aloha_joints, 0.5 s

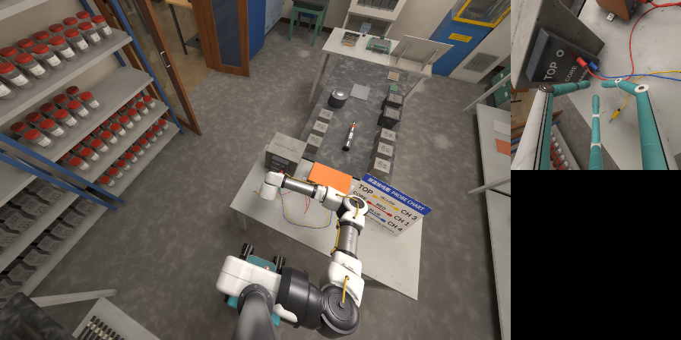R joints 71 16 -92 102 -146 86 91, 552 71 148, 60 -1 -80, -80 2 -60, 27, tips 0 -19 200, 17 10 199, -18 10 200. Torso joints 487. Base. Camera 40 17 1194, 46 16 -87, 33 -94 0
[1.243, 0.278, -1.606, 1.778, -2.551, 1.506, 1.580, 0.15, 0.000, -0.019, 0.200, 0.017, 0.010, 0.199, -0.018, 0.010, 0.200, 0.487, 0.000, 0.000, 0.000]

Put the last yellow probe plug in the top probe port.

[1.248, 0.358, -1.699, 1.894, -2.557, 1.238, 1.318, 0.15, 0.000, -0.019, 0.200, 0.017, 0.009, 0.200, -0.018, 0.010, 0.200, 0.487, 0.000, 0.000, 0.000]
